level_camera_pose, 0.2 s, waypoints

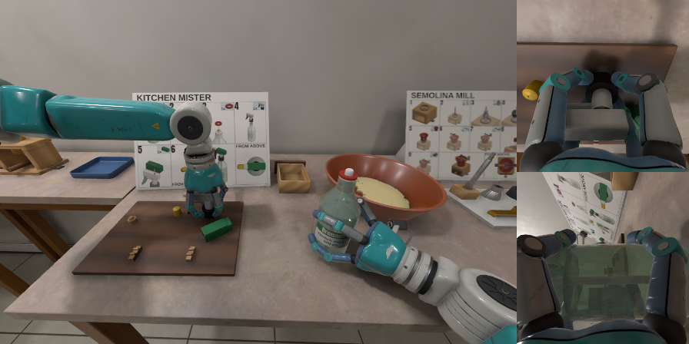R 133 261 250, -69 2 72, -51 70 -50, 76, tips 0 -47 121, 43 0 122, 0 43 122, -43 0 121. L -121 300 323, 0 100 1, 71 -1 71, 33, tips 0 22 124, 24 0 124, 0 -24 124, -22 0 124. Base. Head 26 31. Camera 330, 0 52 86, 100 0 0
R533565312431502572449570450076t500500500i500500500m500500500r500500500 L470575331500600501571499571033t500500500i500500500m500500500r500500500 B500500500 E500500

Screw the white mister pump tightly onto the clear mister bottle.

R533565313431503572450570449061t500539488i449500474m500450475r551500475 L470575331500600501571499571015t500481489i472500483m500528483r529500482 E499500
